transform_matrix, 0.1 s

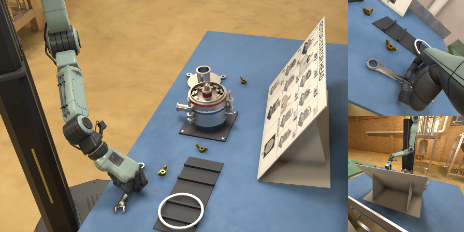R 154 -413 0, 1 0 -100, 74 -67 1, 5, tips 22 38 129, 24 71 131, 8 54 76, -14 52 67. Base. Camera 56 -1491 1110, 19 76 -62, 95 -31 -9
matrix: 0.670 0.742 0.006 0.154 0.742 -0.670 -0.001 -0.413 0.003 0.005 -1.000 0.000; gripper: 0.005; thumb: 0.022 0.038 0.129; index: 0.024 0.071 0.131; middle: 0.008 0.054 0.076; ring: -0.014 0.052 0.067
base: 0.000 0.000 0.000

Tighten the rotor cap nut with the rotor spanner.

matrix: 0.670 0.742 0.006 0.154 0.742 -0.670 -0.002 -0.414 0.003 0.006 -1.000 0.000; gripper: 0.010; thumb: 0.023 0.033 0.129; index: 0.023 0.076 0.131; middle: 0.008 0.054 0.077; ring: -0.014 0.052 0.068
